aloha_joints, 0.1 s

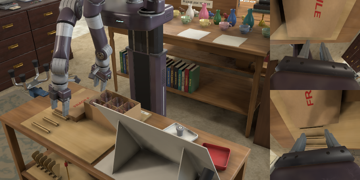R joints -27 90 8 40 -16 44 38, 536 5 67, 6 -18 -98, 0 98 -18, 64. L joints -26 52 53 85 128 24 75, 273 4 65, -7 -33 -94, -1 -94 33, 36. Torso joints 883. Base. Camera 1219 1000 796, -68 -55 -49, -61 79 -5
[-0.459, 0.905, 0.931, 1.492, 2.239, 0.424, 1.312, 0.38, -0.470, 1.579, 0.141, 0.696, -0.274, 0.772, 0.668, 0.68, 0.883, 0.000, 0.000, 0.000]

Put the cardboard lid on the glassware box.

[-0.465, 0.905, 0.943, 1.485, 2.253, 0.429, 1.302, 0.38, -0.474, 1.583, 0.144, 0.694, -0.278, 0.763, 0.677, 0.68, 0.883, 0.000, 0.000, 0.000]
